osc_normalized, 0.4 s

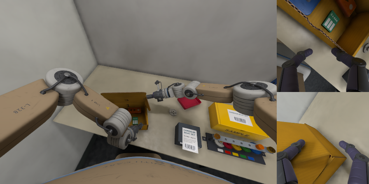R 472 -25 109, 12 85 -52, 52 -50 -69, 82, tips 0 -51 145, 0 47 147. L 275 9 56, 35 -25 -90, 62 -66 42, 44, tips 0 28 145, 0 -33 147. Base. Head 0 52. Camera 92 -2 661, 62 0 -79, 0 -100 0

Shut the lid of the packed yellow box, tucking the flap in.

[0.052, -0.003, 0.045, -0.011, 0.012, 0.020, -0.16, 0.000, 0.013, 0.003, 0.000, 0.000, 0.000, -0.026, 0.004, 0.004, 0.000, 0.000, 0.000, 0.05, 0.000, 0.030, 0.001, 0.000, 0.000, 0.000, 0.000, 0.000, 0.000, 0.000, 0.000]
